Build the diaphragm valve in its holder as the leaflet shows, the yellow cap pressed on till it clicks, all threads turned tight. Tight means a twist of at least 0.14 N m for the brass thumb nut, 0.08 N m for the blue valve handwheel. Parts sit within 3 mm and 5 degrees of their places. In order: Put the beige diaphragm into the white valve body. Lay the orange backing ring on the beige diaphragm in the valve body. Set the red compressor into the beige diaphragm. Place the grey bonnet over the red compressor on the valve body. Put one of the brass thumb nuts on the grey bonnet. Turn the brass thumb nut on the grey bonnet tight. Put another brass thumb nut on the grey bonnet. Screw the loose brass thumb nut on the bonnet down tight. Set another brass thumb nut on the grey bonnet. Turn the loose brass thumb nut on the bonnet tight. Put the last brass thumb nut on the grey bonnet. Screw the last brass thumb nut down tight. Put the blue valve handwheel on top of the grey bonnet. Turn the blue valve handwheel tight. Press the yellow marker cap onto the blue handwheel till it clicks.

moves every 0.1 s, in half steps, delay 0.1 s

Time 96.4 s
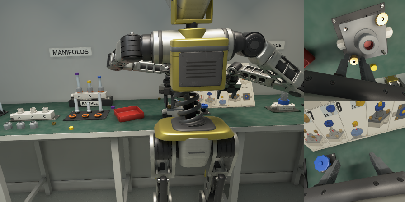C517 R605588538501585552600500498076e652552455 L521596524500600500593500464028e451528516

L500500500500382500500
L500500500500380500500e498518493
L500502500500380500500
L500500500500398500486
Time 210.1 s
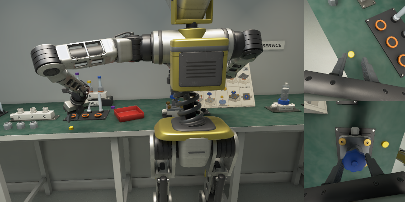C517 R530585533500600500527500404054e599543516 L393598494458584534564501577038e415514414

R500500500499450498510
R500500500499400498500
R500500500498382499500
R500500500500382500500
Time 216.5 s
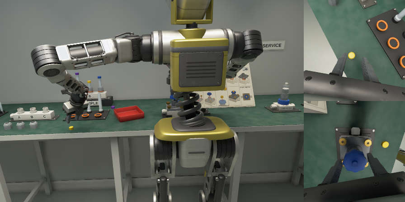C517 R530585533500600500527500404064e599543517 L391600495458584535563499577038e415515414

R501498498500498500500 L482542505
R501482498500486500500 L489538503502498501500
R502464501501470498500 L496532501
R513450506502448499500e515450519 L500520500500502500500
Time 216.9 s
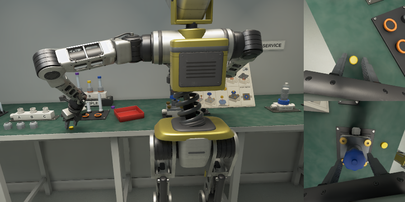C517 R530583533500600500534500406064e599542517 L388609496458584535561498579038e413518419

R527450508506432500495e536438519 L502506501498504501477
R549472517516430501500e564462503 L500502500498504501500
R568500525525434501493e586482486 L500500500498504501500
R583520529529436500500e603492470
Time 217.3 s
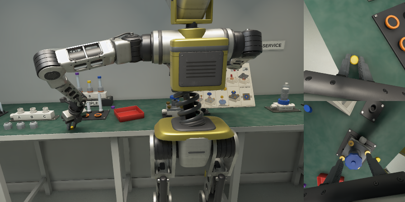C517 R538575536498600509574507433056e607532520 L388611496458584535563499578021e413519420

R591528531532436497496 L500500500500502500494
R595532533536436492500
R595532533537438488496
R591532531536440486500
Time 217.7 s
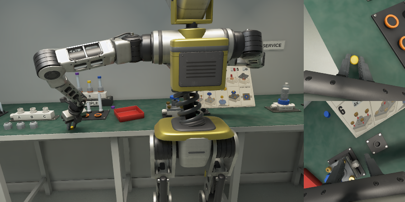C517 R558581543492595532596515478048e630530511 L388611496459584535564499577021e413519420

R587530530534444483500
R572524524528456483500
R553516518522468488497
R534510512515480492500
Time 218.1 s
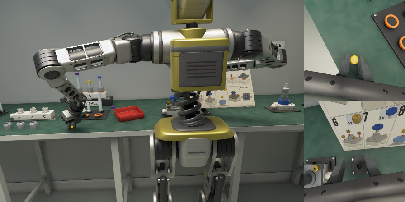C517 R575587548487586549598504518045e647528496 L388610496458584535564499577021e413519420

R519508506508490494500
R507502504503496497500
hold
hold
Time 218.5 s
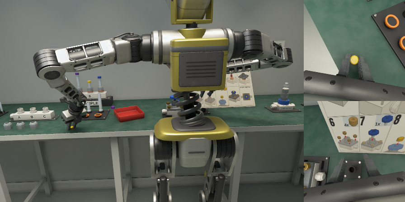C517 R579588550487584553597500525045e651527492 L388611496458584535564499577021e413519420

R500500500
L499498502
L505478504
L516460509498504499500
L545456530492520498500
L576462554489536495500
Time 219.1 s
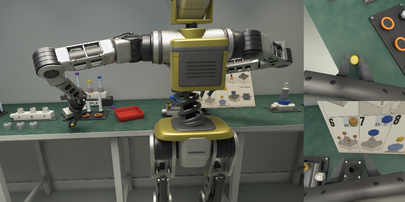C517 R579588550487584553597500525045e651527492 L389607496459584535564500577021e413517419

L596466569489542495500
L603470573491542495500
L606472571493540496500
L608474570495536496500
